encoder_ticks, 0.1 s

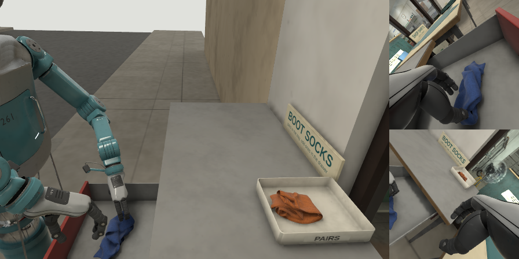R joints 60 87 -65 131 57 -51 40, 420 -325 951, 0 0 -100, 97 26 0, 51, tips 15 14 124, 21 80 125, 4 80 125. L joints 43 15 -74 86 35 -45 6, 417 -53 728, 1 -3 -100, -49 87 -4, 45, tips 15 -16 125, 21 -77 125, 4 -76 126. Torso joints 309. Base. Camera 646 -690 1401, 4 88 -47, 100 -3 2
2727,3033,1306,3539,2699,1470,2498,51,15,14,124,21,80,125,4,80,125,2533,2222,1210,3022,2441,1535,2122,45,15,-16,125,21,-77,125,4,-76,126,309,0,0,2048

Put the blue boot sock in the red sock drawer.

2727,3032,1306,3539,2699,1470,2497,50,15,14,124,21,80,125,4,80,125,2563,2241,1234,3126,2450,1438,2159,45,15,-16,124,21,-77,125,4,-77,126,309,0,0,2048
